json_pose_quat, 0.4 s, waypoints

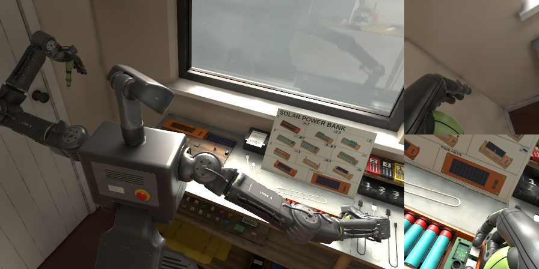R 215 -722 27, 11 33 -94, 98 -21 4, 16, tips 17 26 106, 17 68 108, 6 45 64, -10 42 57, -22 41 52. L 400 445 395, 0 0 -100, -100 0 0, 96, tips 15 12 123, 21 -106 124, 4 -106 125, -13 -107 122, -28 -104 102. Base. Camera -596 -346 1006, 77 17 -62, 24 -97 3
{"right": {"position": [0.215, -0.722, 0.027], "rotation": [0.093, -0.763, -0.623, -0.148], "gripper": 0.016, "thumb": [0.017, 0.026, 0.106], "index": [0.017, 0.068, 0.108], "middle": [0.006, 0.045, 0.064], "ring": [-0.010, 0.042, 0.057], "little": [-0.022, 0.041, 0.052]}, "left": {"position": [0.400, 0.445, 0.395], "rotation": [0.000, 0.707, -0.707, 0.000], "gripper": 0.096, "thumb": [0.015, 0.012, 0.123], "index": [0.021, -0.106, 0.124], "middle": [0.004, -0.106, 0.125], "ring": [-0.013, -0.107, 0.122], "little": [-0.028, -0.104, 0.102]}, "base": [0.000, 0.000, 0.000]}

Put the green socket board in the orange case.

{"right": {"position": [0.213, -0.723, 0.019], "rotation": [0.098, -0.761, -0.621, -0.160], "gripper": 0.001, "thumb": [0.016, 0.028, 0.105], "index": [0.018, 0.064, 0.106], "ring": [-0.010, 0.043, 0.057], "little": [-0.021, 0.040, 0.053]}, "left": {"position": [0.400, 0.444, 0.396]}}
